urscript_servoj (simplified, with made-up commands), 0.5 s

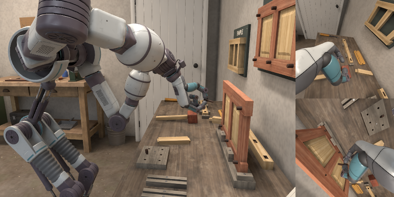R joints 138 47 -118 118 60 -50 -123, 786 -108 246, 86 43 -27, -21 -19 -96, 0, tips 25 42 135, 28 69 136, 9 56 78. L joints 49 5 -2 139 -28 -115 89, 646 302 259, 73 -13 -68, -2 -98 18, 12, tips 24 -35 133, 26 -81 136, 9 -54 93. Torso joints 413. Base. Camera 709 -1045 466, -18 96 -22, 98 18 -2
right: servoj([2.4040, 0.8136, -2.0512, 2.0605, 1.0524, -0.8645, -2.1553])
right: rq_move(255)
right: set_thumb([0.025, 0.042, 0.135])
right: set_index([0.028, 0.069, 0.136])
right: set_middle([0.009, 0.056, 0.078])
left: servoj([0.8583, 0.0854, -0.0311, 2.4193, -0.4888, -2.0089, 1.5521])
left: rq_move(230)
left: set_thumb([0.024, -0.035, 0.133])
left: set_index([0.026, -0.081, 0.136])
left: set_middle([0.009, -0.054, 0.093])
set_torso([0.413])
set_base([0.000, 0.000, 0.0000])

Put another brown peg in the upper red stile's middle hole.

right: servoj([2.4425, 0.8080, -2.1177, 1.9598, 1.1324, -0.6838, -2.5903])
right: rq_move(254)
right: set_thumb([0.027, 0.054, 0.130])
right: set_index([0.030, 0.058, 0.129])
right: set_middle([0.009, 0.055, 0.079])
left: set_thumb([0.025, -0.036, 0.133])
left: set_middle([0.009, -0.054, 0.092])
set_base([0.000, 0.000, 0.0005])
